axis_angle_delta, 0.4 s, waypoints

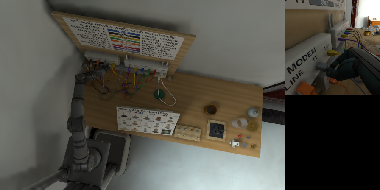R 707 41 195, 76 3 -65, 4 -100 0, 0, tips 11 36 104, 14 46 104, 5 37 57. Base. Camera 324 -296 1356, 19 2 -98, 18 -98 1

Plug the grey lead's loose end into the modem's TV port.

position: -2.6 0.0 1.1; rotation: 0.51 -0.82 0.25 0.1; gripper: 1.6; thumb: 0.2 -1.5 0.0; index: -0.1 1.6 0.1; middle: 0.0 -0.1 0.5
base: 0.0 0.0 0.0
